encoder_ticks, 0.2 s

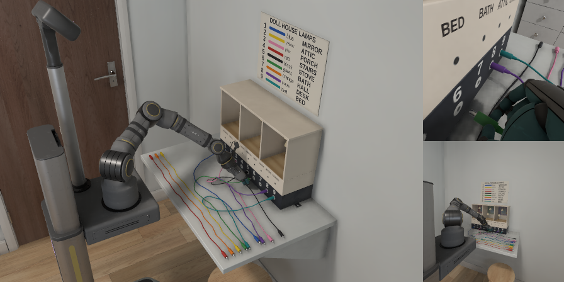R joints -46 67 -54 93 34 22 96, 602 -28 27, 50 16 -85, 1 -98 -17, 1, tips 16 29 90, 16 47 91, 6 37 53. Torso joints 558. Base. Camera -234 -1272 1189, 40 74 -54, 88 -47 0
1526,2816,1435,3101,2431,2295,3141,1,16,29,90,16,47,91,6,37,53,558,0,0,2048

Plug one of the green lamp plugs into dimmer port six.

1531,2825,1435,3088,2432,2298,3144,0,17,38,86,18,37,85,6,38,53,558,0,0,2048
